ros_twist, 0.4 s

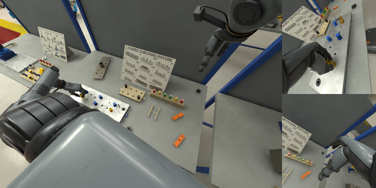R 505 12 487, 0 0 -100, 100 0 0, 96, tips 17 -13 122, 29 106 124, 6 107 125, -18 107 121. L 203 672 57, 1 0 -100, -74 67 0, 13, tips 17 -33 123, 25 -63 125, 6 -62 124, -13 -42 57. Base. Camera 109 40 728, 46 31 -83, 56 -83 0

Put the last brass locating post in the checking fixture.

right_twist: {linear: {x: 0.000, y: 0.000, z: 0.000}, angular: {x: 0.00, y: 0.00, z: 0.00}}
right_gripper: {position: 0.096}
right_thumb: {thumb_x: 0.000, thumb_y: 0.000, thumb_z: 0.000}
right_index: {index_x: 0.000, index_y: 0.000, index_z: 0.000}
right_middle: {middle_x: 0.000, middle_y: 0.000, middle_z: 0.000}
right_ring: {ring_x: 0.000, ring_y: 0.000, ring_z: 0.000}
left_twist: {linear: {x: 0.000, y: 0.000, z: -0.022}, angular: {x: 0.00, y: 0.00, z: 0.00}}
left_gripper: {position: 0.000}
left_thumb: {thumb_x: 0.000, thumb_y: 0.000, thumb_z: 0.000}
left_index: {index_x: 0.000, index_y: 0.000, index_z: 0.000}
left_middle: {middle_x: 0.000, middle_y: 0.000, middle_z: 0.000}
left_ring: {ring_x: 0.000, ring_y: 0.000, ring_z: 0.000}
cmd_vel: {linear: {x: 0.000, y: 0.000}, angular: {z: 0.000}}
